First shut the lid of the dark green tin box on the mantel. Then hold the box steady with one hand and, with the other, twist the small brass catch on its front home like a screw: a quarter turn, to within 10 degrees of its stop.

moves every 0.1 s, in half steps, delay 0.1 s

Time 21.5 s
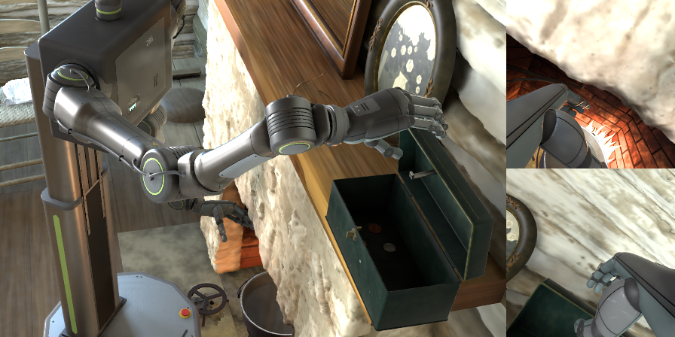C539 R582671497570569520566427518063t518515648i525596649m505597649r485597645l467599630e481711512 L516926697558536427422500438114t518513647i525376648m505376649r485375645l467377622e436834726

R556542510500508500500
R552548509500506500500
R542550506
R520546502
R495536497
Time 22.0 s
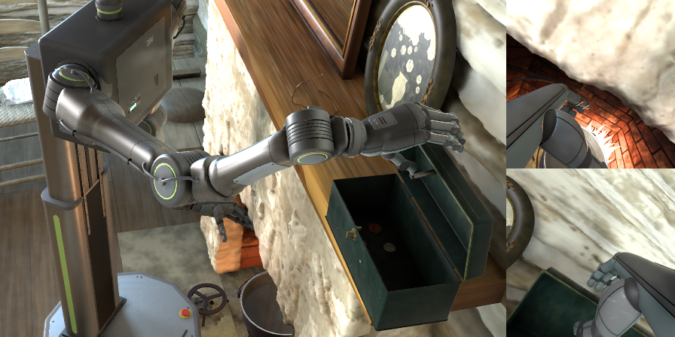C539 R591680499570569517567428516065t518514648i525597649m505597649r485598645l467600630e484717514 L516926697558536427422500438114t518513647i525376648m505376649r485375645l467377622e436834726

R469524492
R456510488
R456504488
R467504492502500499500r500499500
R483504496
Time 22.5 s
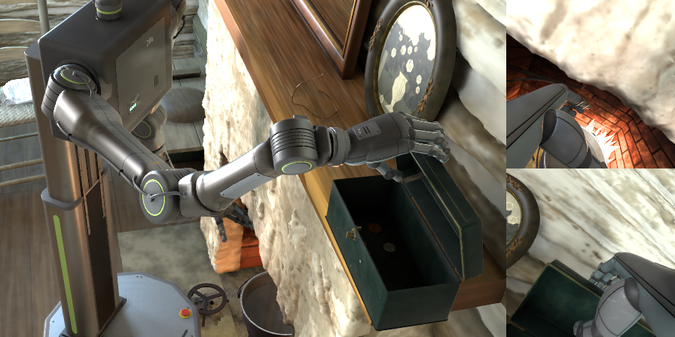C539 R582682497571568517567427515065t518514648i525597649m505597649r485598645l467600630e478723509 L515926697558536427422500438114t518513647i525376648m505376649r485375645l467377622e436834726

hold
hold
hold
hold
hold
hold
